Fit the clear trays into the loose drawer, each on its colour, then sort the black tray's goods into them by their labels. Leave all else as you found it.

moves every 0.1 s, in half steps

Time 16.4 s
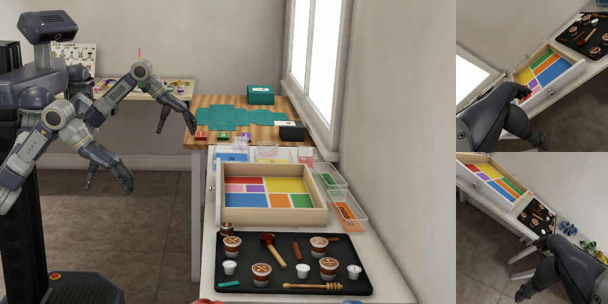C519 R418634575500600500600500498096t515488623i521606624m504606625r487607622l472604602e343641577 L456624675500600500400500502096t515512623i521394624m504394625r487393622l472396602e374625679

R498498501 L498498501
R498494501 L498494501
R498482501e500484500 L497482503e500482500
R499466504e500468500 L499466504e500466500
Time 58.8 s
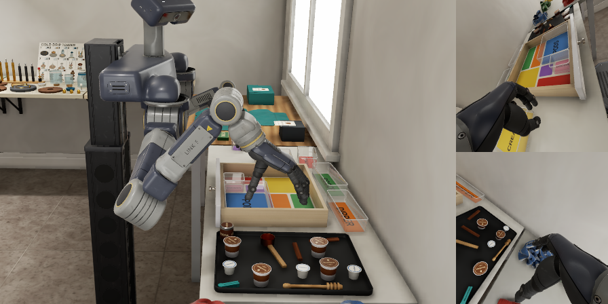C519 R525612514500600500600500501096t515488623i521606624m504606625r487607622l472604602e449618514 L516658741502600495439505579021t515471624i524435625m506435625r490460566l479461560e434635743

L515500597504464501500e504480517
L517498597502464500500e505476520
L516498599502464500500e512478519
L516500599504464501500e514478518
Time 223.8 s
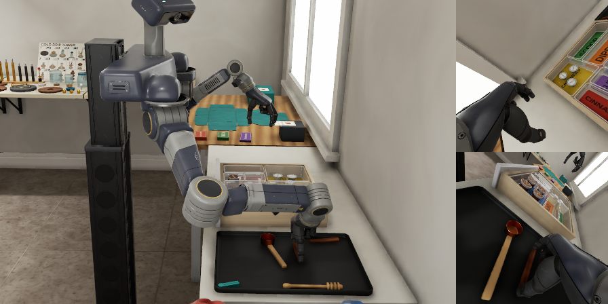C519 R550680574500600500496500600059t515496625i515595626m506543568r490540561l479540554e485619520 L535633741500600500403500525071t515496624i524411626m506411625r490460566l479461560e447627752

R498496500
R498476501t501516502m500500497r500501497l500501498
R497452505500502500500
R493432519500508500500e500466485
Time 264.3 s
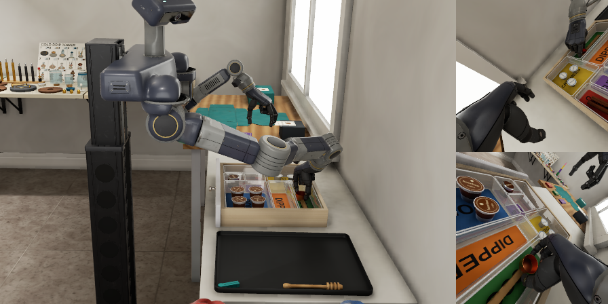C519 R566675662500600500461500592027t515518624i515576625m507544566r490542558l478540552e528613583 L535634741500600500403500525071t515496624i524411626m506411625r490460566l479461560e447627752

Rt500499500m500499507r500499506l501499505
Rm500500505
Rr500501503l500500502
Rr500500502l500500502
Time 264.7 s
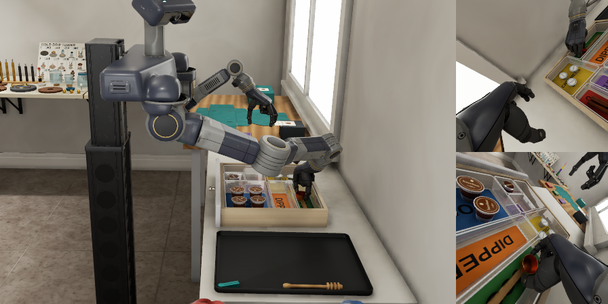C519 R566675662500600500461500592028t515517624i515577625m507543573r490541564l479539557e528613583 L535634741500600500403500525071t515496624i524411626m506411625r490460566l479461560e447627752

R499486498
R497464495r500499501l500500502e508480494
R492444483e507472471
R480430464500502500500r500500501e505472446
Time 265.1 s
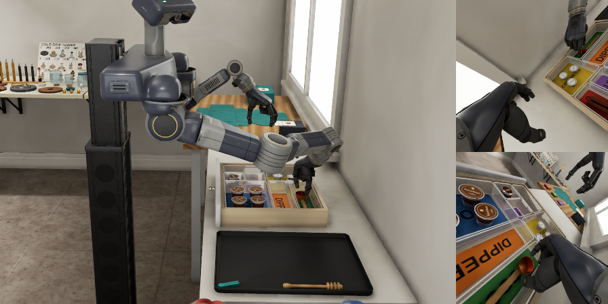C519 R566668660500600500461500592028t515517624i515577625m506543574r490540566l478539559e529609580 L535634741500600500403500525071t515496624i524411626m506411625r490460566l479461560e447627752

R468440440t500508500i500492500e496480418
R459466419t500512500i500488500l501500500e485496405
R453488408500502502500t500511500i500488500e472508400
R452498405t500510500i500495500e462512404
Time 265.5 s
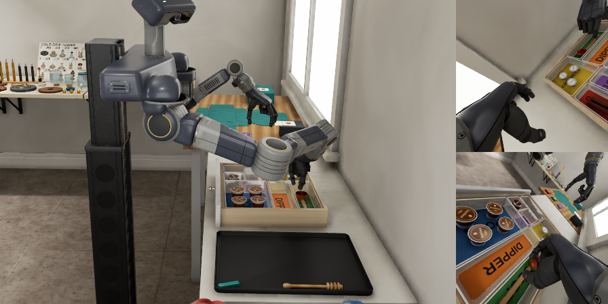C519 R559659647501600500462500592015t515526624i515568626m507543574r490540566l479539560e526607559 L535634741500600500403500525071t515496624i524411626m506411625r490460566l479461560e447627752

R452500405500502502500t500503500i500495500e455512408
R452500405t500503500i500496500e450510413
R452500405500502500500i500496499e443510417
R451498407t500508498i501492498m500500499r500500498l500500499e437508422
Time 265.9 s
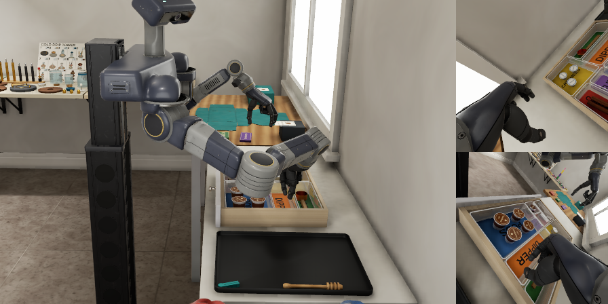C519 R547659623500600500464500593005t515532624i515561625m507543574r490540566l479539560e514610539 L535634741500600500403500525071t515496624i524411626m506411625r490460566l479461560e447627752

R451500407500502502500t500502499i500497499m500500501r500499500l500501500e433506429
R454500406500502502500t500506498i501494498m500500499r500500499l500500499e428504434
R454500406t500499500i500501500m500500501r500500501l500500501e423504439
R452500405500502502500t501505499i501496499m500500498r500501498l500500499e419502446
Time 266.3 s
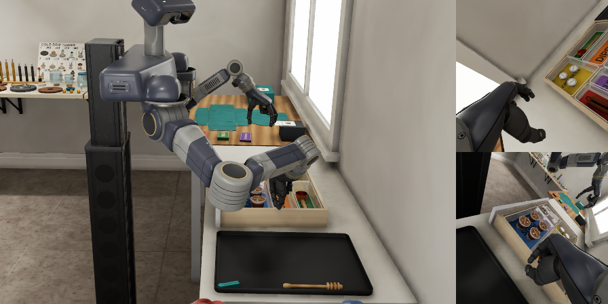C519 R537659602500600501465500594000t515537623i516555623m507543573r490540565l479539559e497611523 L535634741500600500403500525071t515496624i524411626m506411625r490460566l479461560e447627752

R451498407t501510497i501491497m500500497r500500497l501500497e413500451
R451498407498502500500t501511496i502490496e413498459
R453500408t499493502i499508502m500500502r500500502l500500502e414496466
R454500406500502502500m500500502r500500502l500500502e414494474
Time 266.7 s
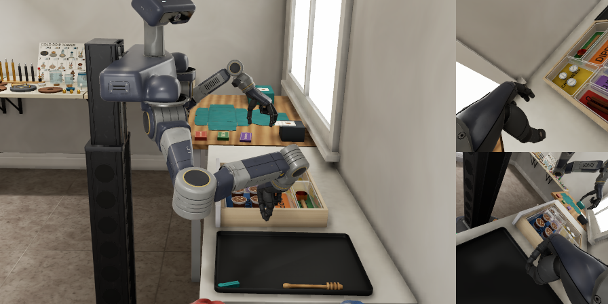C519 R528659584501600500467500594000t516541622i517552623m507543571r490540563l479539557e477611514 L535634741500600500403500525071t515496624i524411626m506411625r490460566l479461560e447627752

R454500406500502502500m500500502r500500502e414492480
R453500408m500500501r500500501l500500501e417490485
R451500407498502501500e422490491
R451498407e425488495
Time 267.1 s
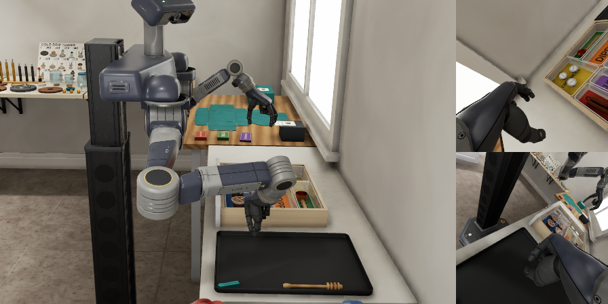C519 R516659561500600500469500595003t515534624i516560625m507543574r490540566l479539560e457609510 L535633741500600500403500525071t515496624i524411626m506411625r490460566l479461560e447627752

R453498408500502500500e430488501
R454500406500502500500e437484503
R453504408e445486505
R454510412500502502500e454474503
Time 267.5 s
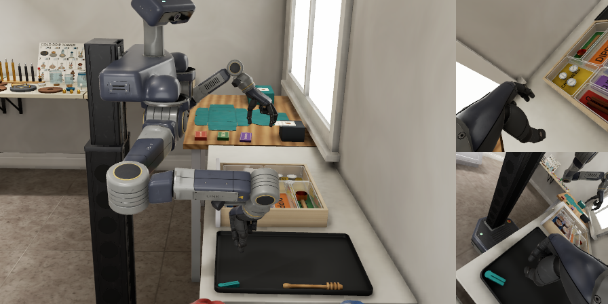C519 R506660540500600501470500595003t515534624i516560625m507543574r490540566l479539560e442607511 L535633741500600500403500525071t515496624i524411626m506411625r490460566l479461560e447627752

R464522431e473470499
R479536460e487492501
R492536483498500500500e500508502
R497518495
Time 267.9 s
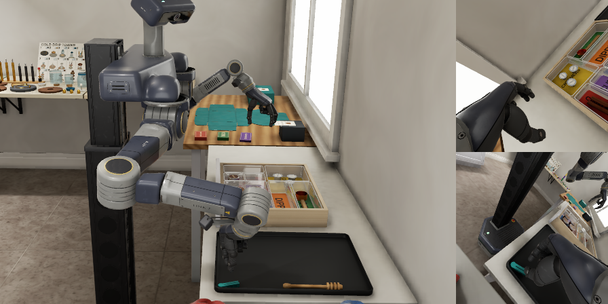C519 R501666530500600501471499596003t515534624i516560625m507543574r490540566l479539560e438604511 L535633741500600500403500525071t515496624i524411626m506411625r490460566l479461560e447627752

R498504500
hold
hold
hold
hold
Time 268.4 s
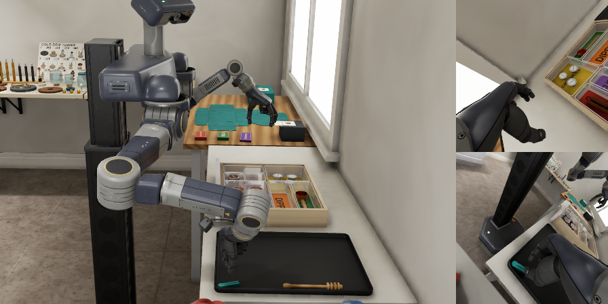C519 R501667530500600500471500596003t515534624i516560625m507543574r490540566l479539560e438604511 L535633741500600500403500525071t515496624i524411626m506411625r490460566l479461560e447627752

hold
R500498502
hold
R500500502
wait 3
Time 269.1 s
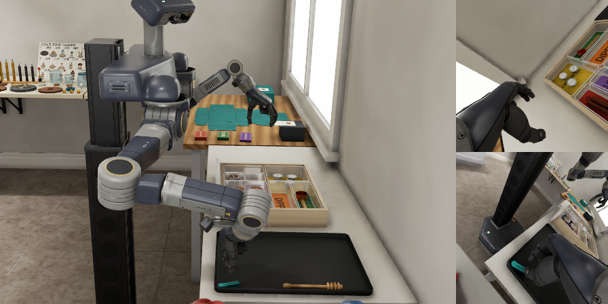C519 R501667530500600500471500596003t515534624i516560625m507543574r490540566l479539560e439605511 L535633741500600500403500525071t515496624i524411626m506411625r490460566l479461560e447627752

R498518500t500504501i500497501
R498538500
R498542500500502500500t500501500i500498500
R500536500t501506498i501494498l500500499
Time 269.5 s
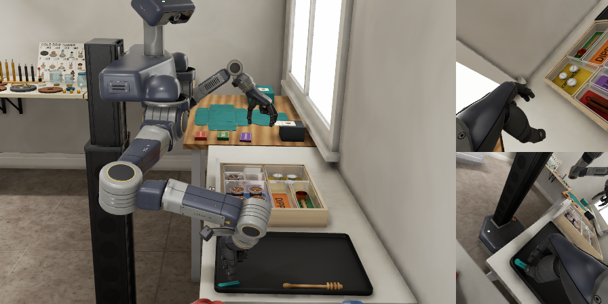C519 R501673530500600500471500596000t515537625i516558626m507543574r490540566l479539560e439608512 L535633741500600500403500525071t515496624i524411626m506411625r490460566l479461560e447627752

R501524502t500501500i500499500l501500500
R504512507
R509504513e511498497
R516502518
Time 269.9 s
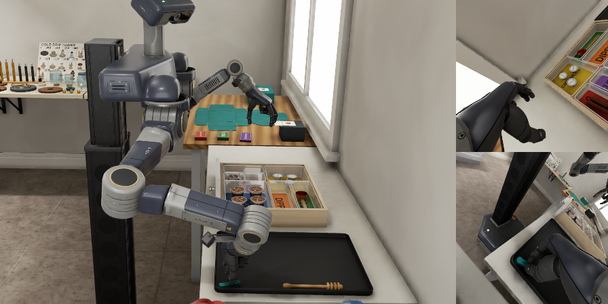C519 R502677532500600500472500596000t515539624i516556625m507543574r490540566l479539560e441610512 L535633741500600500403500525071t515496624i524411626m506411625r490460566l479461560e447627752

R518502519t500498500
R518502517t499498500
R512502511
Rt499498500
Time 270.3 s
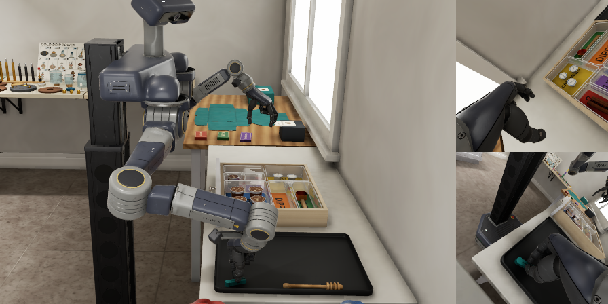C519 R506677535499600500472500596000t515538624i516556626m507543574r490540566l479539560e444611512 L535633741500600500403500525071t515496624i524411626m506411625r490460566l479461560e448627752

Rt499498500
hold
hold
Rt499492501i499506500
Rt500491501i499507500
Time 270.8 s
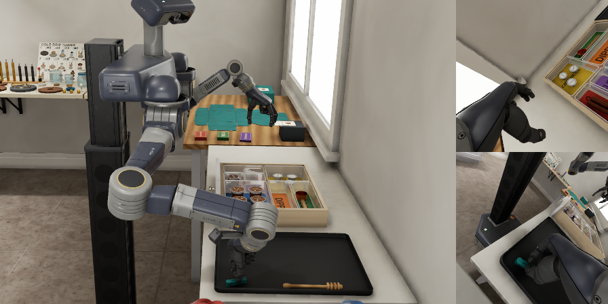C519 R506677535500600500472500596000t515536624i516558626m507543574r490540566l479539560e444611512 L535633741500600500403500525071t515496624i524411626m506411625r490460566l479461560e448627752

Rt500492501
Rt500496500i500501500
R498492501t500493499i500504500
R498480501
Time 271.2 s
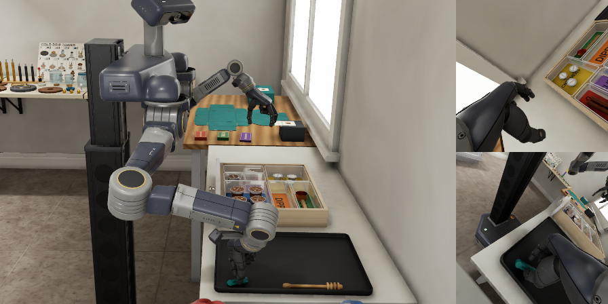C519 R506677535500600500472500596011t514527624i515563625m507543574r490540566l479539560e444611512 L535633741500600500403500525071t515496624i524411626m506411625r490460566l479461560e447627752

R500466500t501499500
R500456500t501503500
R498454500e498472493
R498462500500498498500
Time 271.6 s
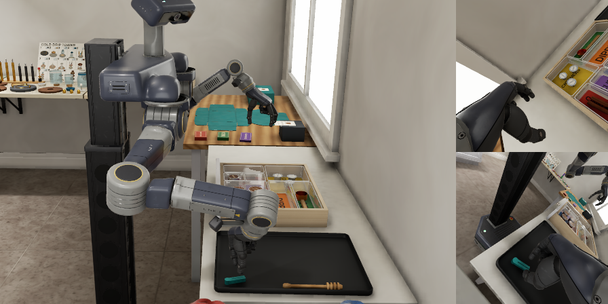C519 R506668535500600500471500596013t515527624i515566625m507543574r490540566l479539560e443606511 L535633741500600500403500525071t515496624i524411626m506411625r490460566l479461560e447627752

R500474500t500501500
R498488500500500500500
R498496500
hold
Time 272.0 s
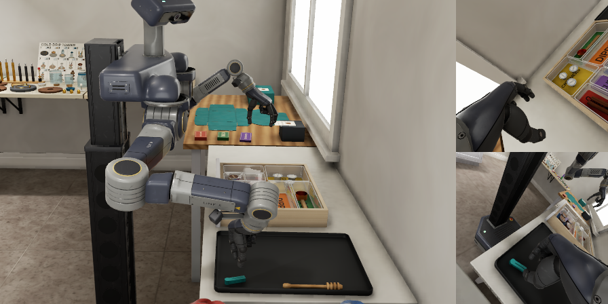C519 R506665535500600500471500596012t515527624i515566625m507543574r490540566l479539560e443605510 L535633741500600500403500525071t515496624i524411626m506411625r490460566l479461560e447627752

hold
hold
R500502506500502500500
R501506513
R501504511500502500500
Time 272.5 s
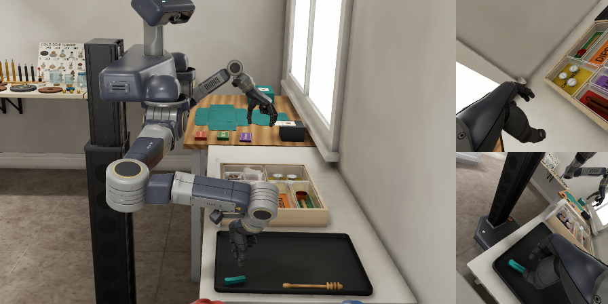C519 R507665537500600500472500596012t515527624i515566625m507543574r490540566l479539560e443605510 L535633741500600500403500525071t515496624i524411626m506411625r490460566l479461560e447627752

hold
hold
R498500500
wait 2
R498516500
R498534500500502500500
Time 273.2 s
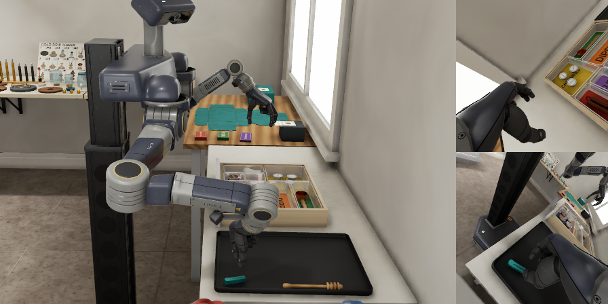C519 R507667537500600500473500596012t515527624i515566625m507543574r490540566l479539560e443606511 L535633741500600500403500525071t515496624i524411626m506411625r490460566l479461560e447627752

R498546500
R498548500e503520505
R498542500e503514503
R498530500
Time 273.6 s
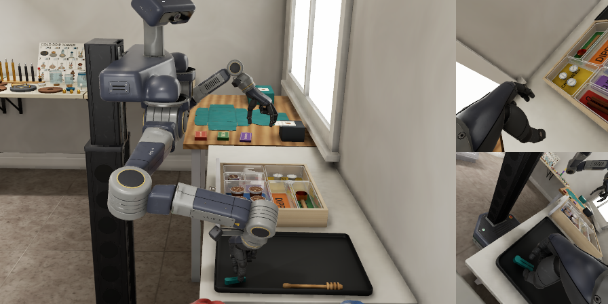C519 R507677537500600500473500596012t515527624i515566625m507543574r490540566l479539560e444611512 L535633741500600500403500525071t515496624i524411626m506411625r490460566l479461560e447627752

R498516500
hold
hold
Rt500503500i500496500
Rt500504500i500495500
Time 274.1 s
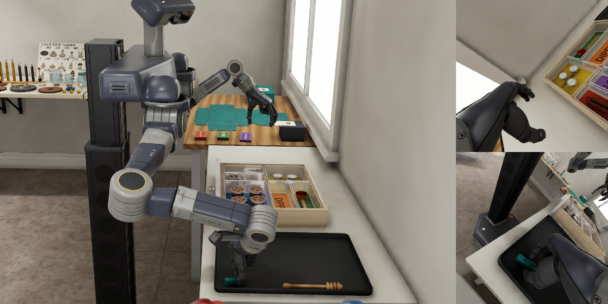C519 R507679537500600500473500596011t515528624i515565626m507543574r490540566l479539560e444612512 L535633741500600500403500525071t515496624i524411626m506411625r490460566l479461560e447627752

Rt500504500i500495500
Rt500503500i501494500
Rt500503500i501495500
Rt500503500i501494500
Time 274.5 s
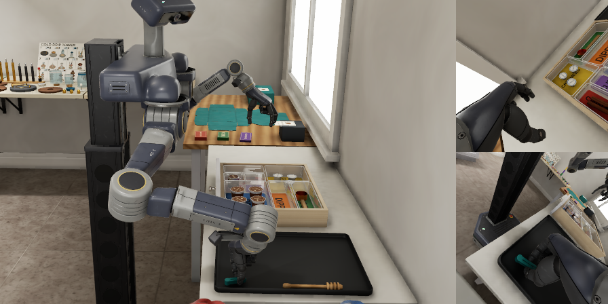C519 R507679537500600500473500596004t515532624i516559626m507543574r490540566l479539560e444612512 L535633741500600500403500525071t515496624i524411626m506411625r490460566l479461560e448627752

Rt500502500i500496499
Rt500507498i501491497m500500498r500500498l500500498
Rt501513496i502487495m500500497r500500497
Rt501515495i502487495m500500497l500500497
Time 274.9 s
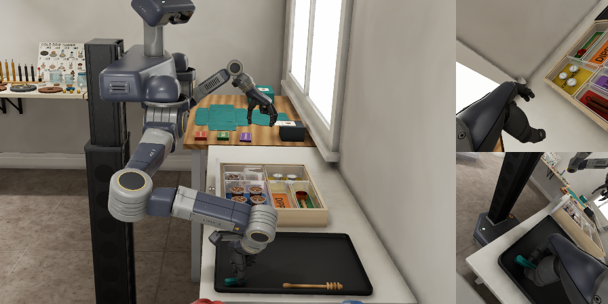C519 R507679536500600500473500596003t515532624i516557626m507543573r490540565l479539559e444612512 L535633741500600500403500525071t515496624i524411626m506411625r490460566l479461560e448627752

R500500502t501516495i502486495m500500497r500500497
Rm500500497r500500497l501500497
Rm500500497r500500497
R498500500i503485494m500500497r500500497l500501498
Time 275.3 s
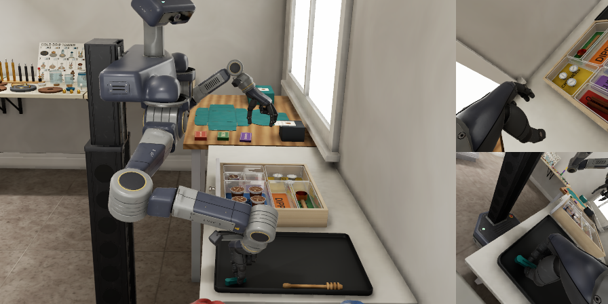C519 R507679537500600500473500596002t515533624i516557626m507544568r491540560l479539555e444612512 L535633741500600500403500525071t515496624i524411626m506411625r490460566l479461560e448627752

Rm500500497r500500497l500500498
hold
Rt502515496m500500497r499501498l500501498
R498486500
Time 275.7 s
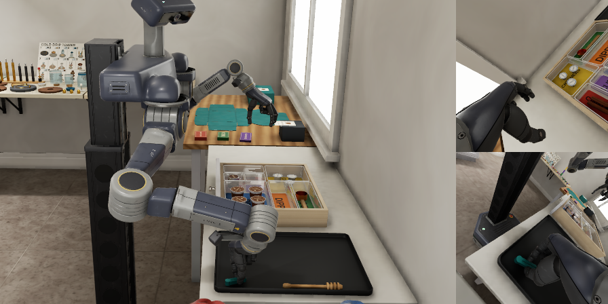C519 R507679537500600500473500596002t515533624i517557626m507544566r491540558l479539553e444612512 L535633741500600500403500525071t515496624i524411626m506411625r490460566l479461560e448627752

R498464501
R499440510t502515495m500501499r500502499l500501499
R502418525500498498500e498464491
R506420549500496498500e507462489
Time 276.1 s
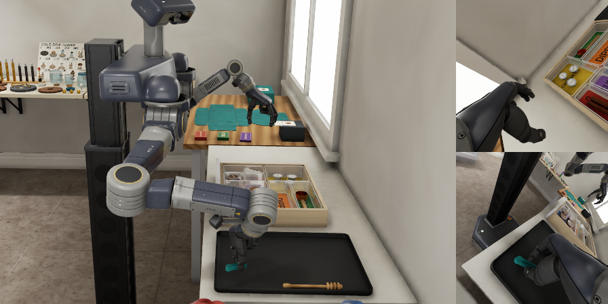C519 R507667539501600500473500596002t515533624i517557626m507545563r490542556l478541551e443607511 L535633741500600500403500525071t515496624i524411626m506411625r490460566l479461560e447627752

R509442577500494498500e518482492
R511466596501492496500e532500496
R513486604501492496500e540512498
R512498606503494497500e551518501
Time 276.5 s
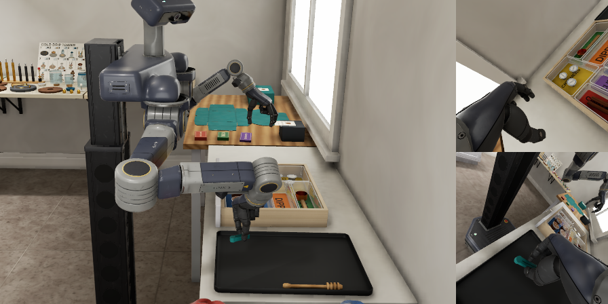C519 R510658559503600500468501595002t515533624i517557626m507545563r490542556l478541551e450605510 L535633741500600500403500525071t515496624i524411626m506411625r490460566l479461560e447626752

R513500604503492495500e558514500
R513500604503492495500t503515495i501486495e567512503
R510500606503492497500
R510500606503492497500
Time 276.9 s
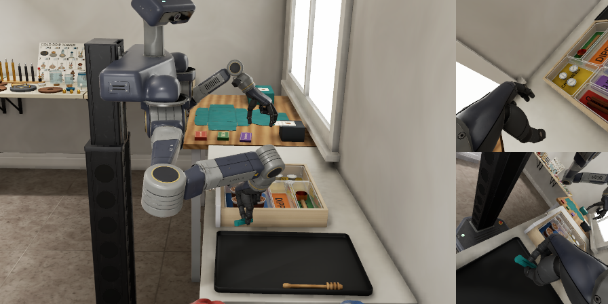C519 R513658583505600502462500592002t516534624i516557626m507545563r490542556l478541551e465608510 L535633741500600500403500525071t515496624i524411626m506411625r490460566l479461560e447627752

R513498604503492495500e591514523
R513498604503492495500e595510530
R513500604503492497500e599510540
R513500604503494497500e599508550
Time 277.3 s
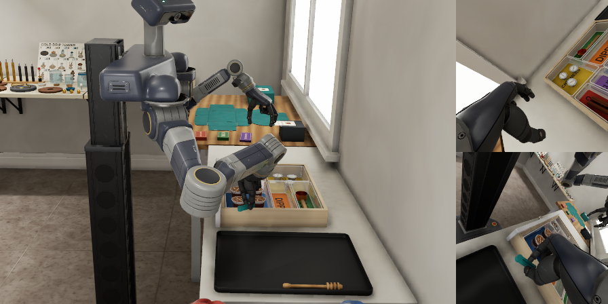C519 R516658606508600504456500590002t516534624i516557626m507545563r490542556l478541551e487611517 L535633741500600500403500525071t515496624i524411626m506411625r490460566l479461560e447627752

R513498604503494495500e596504559
R513498604503492495500
R513500602503492495500
R513500602503492495500e578502584
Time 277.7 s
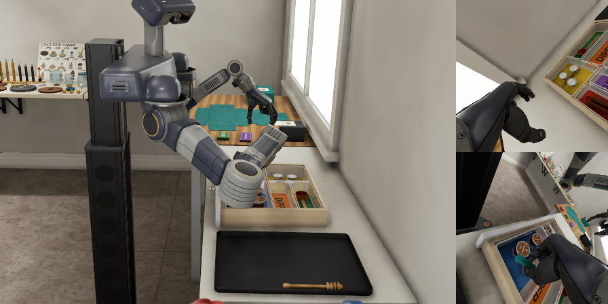C519 R519658627510599505451500587002t516534624i516557626m507545563r490542556l478541551e508612533 L535634741500600500403500525071t515496624i524411626m506411625r490460566l479461560e447627752

R513498604503492495500e573494588
R513498604503492495500e563494592
R513500602503492497500e552498596
R515500603503492497500e543498598
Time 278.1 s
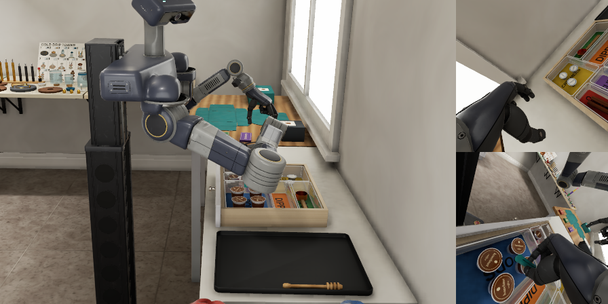C519 R523658654512599508445500584002t516534624i516557626m507545563r490542556l478541551e522611553 L535634741500600500403500525071t515496624i524411626m506411625r490460566l479461560e447627752

R515498603503492495500e535496600
R514498600503492495500e526494600
R514498600503492495500e518494599
R511504585503494497500e509498587
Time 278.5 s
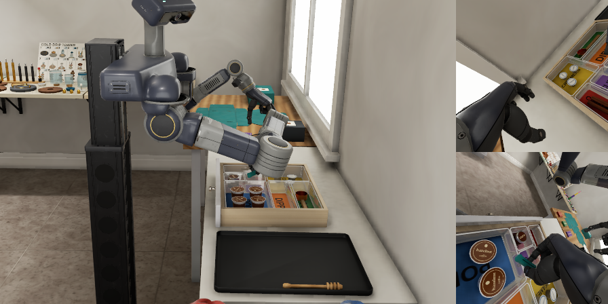C519 R526658677514598510440501580002t516534624i516557626m507545563r490542556l478541551e529610576 L535634741500600500403500525071t515496624i524411626m506411625r490460566l479461560e447627752

R508514560503496497500e501504562
R504514532
R501508511
hold
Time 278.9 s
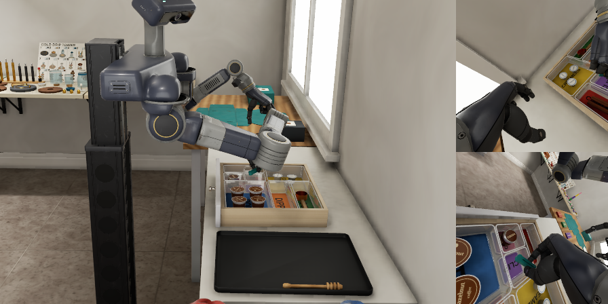C519 R527661686515598511439501579002t516534624i516557626m507545563r490542556l478541551e529610585 L535634741500600500403500525071t515496624i524411626m506411625r490460566l479461560e447627752

R499498498502500500500
hold
hold
hold
hold
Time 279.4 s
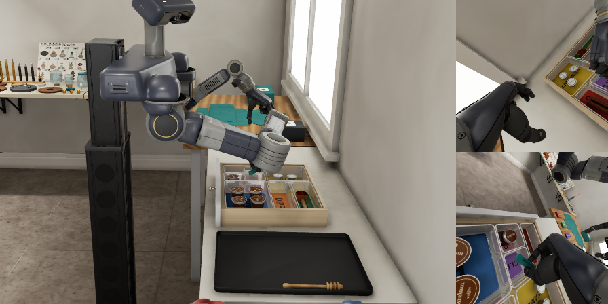C519 R528661686515598512439500579002t516534624i516557626m507545563r490542556l478541551e529611585 L535634741500600500403500525071t515496624i524411626m506411625r490460566l479461560e447627752

R497500495
hold
R499498496
hold
hold
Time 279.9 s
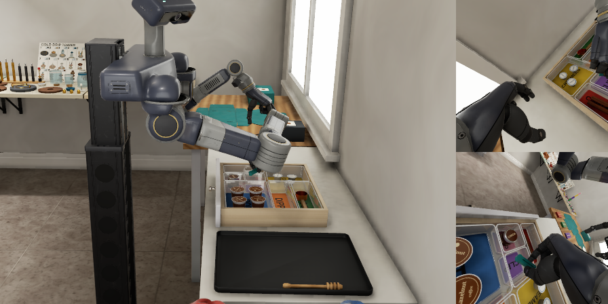C519 R528661686515598512439500579002t516534624i516557626m507545563r490542556l478541551e529611585 L535634741500600500403500525071t515496624i524411626m506411625r490460566l479461560e447627752

Rt501514495i503485494
R498510500
R500528502
R500542502
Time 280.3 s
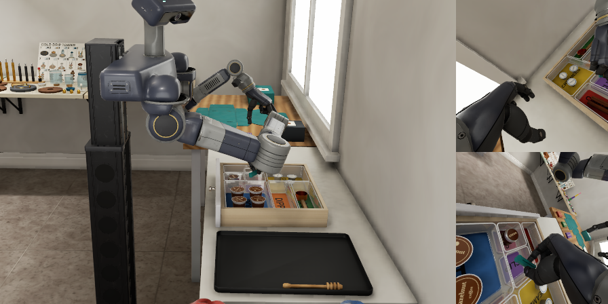C519 R528664686515598512439500579002t516534624i517557626m507545563r490542556l478541551e528612585 L535634741500600500403500525071t515496624i524411626m506411625r490460566l479461560e447627752

R500548500
R500546498e494516507
R499536498e495512505
R499522498500498498500
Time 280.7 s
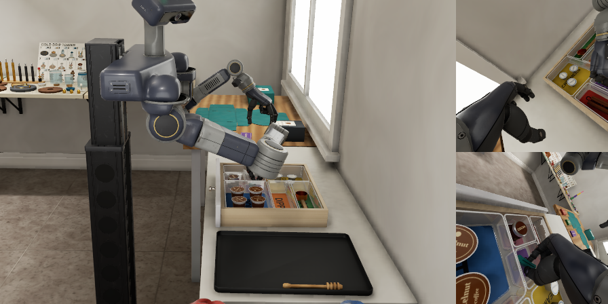C519 R528674686515598512439500579002t516534624i517557626m507545563r490542556l478541551e526617586 L535634741500600500403500525071t515496624i524411626m506411625r490460566l479461560e447626752

hold
R498502500500500500500
hold
hold
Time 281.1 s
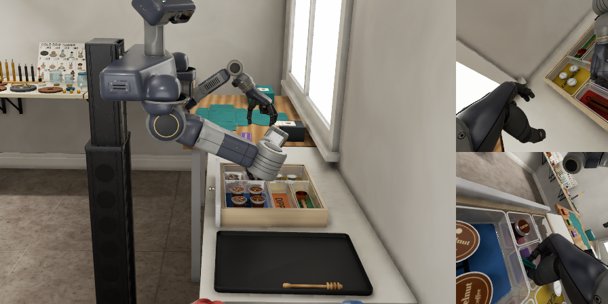C519 R528675687515598512438500579002t516534624i517557626m507545563r490542556l478541551e526618586 L535634741500600500403500525071t515496624i524411626m506411625r490460566l479461560e447627752

hold
Rt501507498i501492498
Rt500501500i500499500
Rt500499500i500501500
R499498498t500497500i500502499
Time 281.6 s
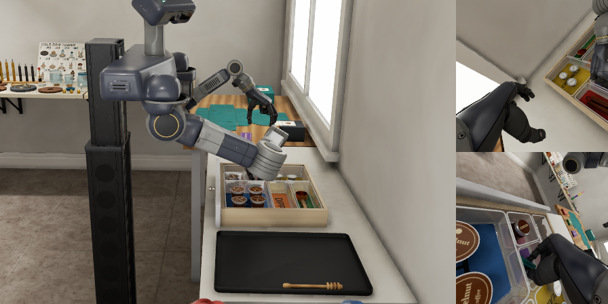C519 R528675687515598512438500579004t516533624i517558626m507545563r490542556l478541551e526618586 L535634741500600500403500525071t515496624i524411626m506411625r490460566l479461560e447627752

Ri500503499
Rt500498500
Rt500499500i499503500m500500502r500499502l500499501
Rt500501500m500499506r500499504l500499503
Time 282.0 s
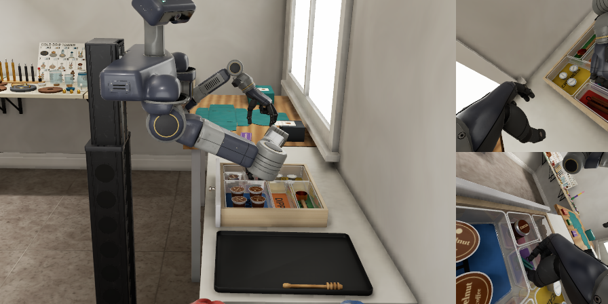C519 R528675686515598512438500579008t516530624i516562625m507545564r490542557l478541551e526618586 L535634741500600500403500525071t515496624i524411626m506411625r490460566l479461560e447627752

Rm500498505r500499503l500499503
Rm499499506r500499506l501499505
Rm499500505
Ri499500500m500501505r500499504l500500503
